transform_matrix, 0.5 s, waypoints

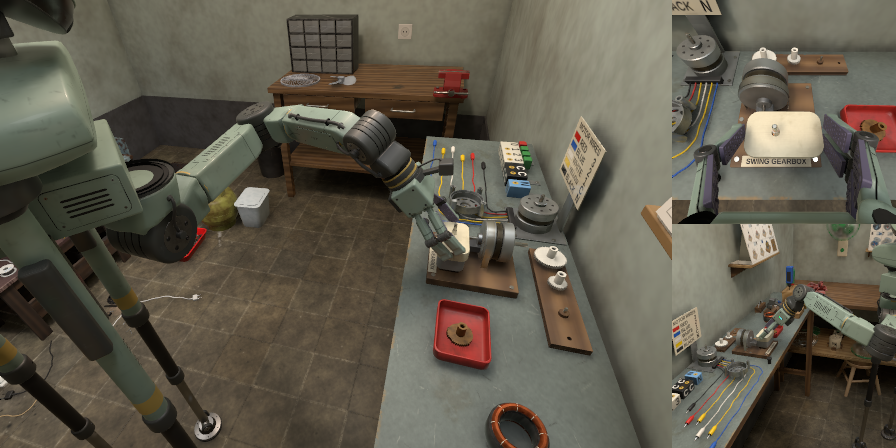R 699 -280 86, 44 -50 -74, -75 -66 0, 93. Base. Camera 244 -603 524, 41 67 -62, 84 -54 -4
matrix: 0.490 -0.750 0.444 0.699 -0.556 -0.661 -0.503 -0.280 0.671 0.000 -0.741 0.086; gripper: 0.093
base: 0.000 0.000 0.000

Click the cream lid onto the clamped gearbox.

matrix: 0.491 -0.750 0.444 0.699 -0.557 -0.661 -0.502 -0.280 0.670 -0.001 -0.742 0.086; gripper: 0.107
